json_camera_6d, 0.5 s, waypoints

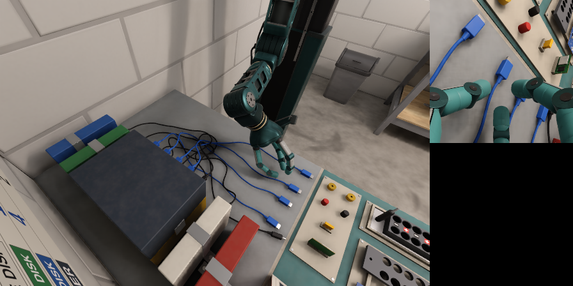R 197 78 592, 45 88 13, -45 36 -82, 27, tips 0 -22 153, 18 11 152, -19 11 153. Base. Camera 542, 3 -64 -77
{"arm": {"position": [0.197, 0.078, 0.592], "rotation": [0.769, -0.307, -0.561, -0.454, 0.356, -0.817], "gripper": 0.027, "thumb": [0.000, -0.022, 0.153], "index": [0.018, 0.011, 0.152], "middle": [-0.019, 0.011, 0.153]}, "base": [0.000, 0.000, 0.000]}

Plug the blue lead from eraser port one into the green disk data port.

{"arm": {"position": [0.230, 0.126, 0.587], "rotation": [0.770, -0.317, -0.554, -0.441, 0.362, -0.821], "gripper": 0.027, "thumb": [0.000, -0.021, 0.152], "index": [0.018, 0.011, 0.152], "middle": [-0.019, 0.011, 0.153]}, "base": [0.000, 0.000, 0.000]}
